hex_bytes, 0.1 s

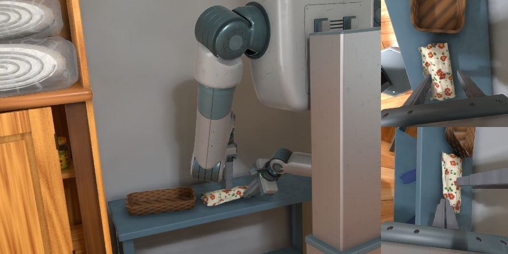R 171 622 1495, -41 68 61, -10 -70 71, 2. L 92 582 1542, -4 99 11, -26 -12 96, 76. Base. Camera 650, -2 22 97, 100 8 0

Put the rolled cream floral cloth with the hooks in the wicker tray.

800800800800800800FC87FF81086985D8057FE68B800800800
